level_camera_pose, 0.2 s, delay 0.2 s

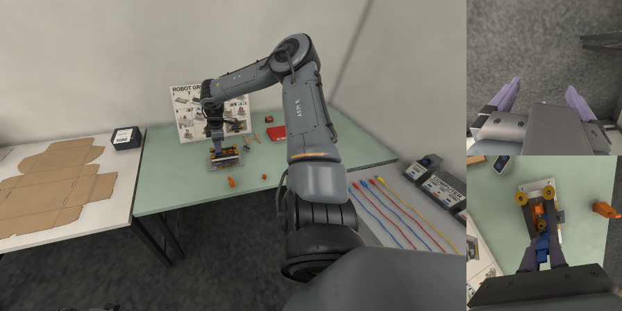R -73 541 615, 0 100 1, 23 1 -97, 22. L -321 671 1, 0 100 0, 10 0 99, 94. Base. Head -84 44. Camera 1445, 0 69 72, 100 0 0
R482635404500600501523501403022 L420668250500600500510500599094 B500500500 E500500

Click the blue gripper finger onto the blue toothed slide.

R482636404500600501523501403000
